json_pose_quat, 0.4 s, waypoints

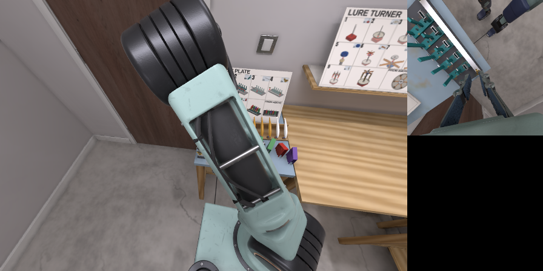R 383 232 97, 0 1 -100, -95 32 0, 24. Base. Camera -9 149 741, 58 11 -81, 19 -98 0
{"arm": {"position": [0.383, 0.232, 0.097], "rotation": [0.004, -0.582, 0.813, 0.004], "gripper": 0.024}, "base": [0.000, 0.000, 0.000]}

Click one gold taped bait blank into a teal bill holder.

{"arm": {"position": [0.428, 0.160, 0.118], "rotation": [0.002, -0.746, 0.665, 0.001]}, "base": [0.000, -0.001, 0.000]}
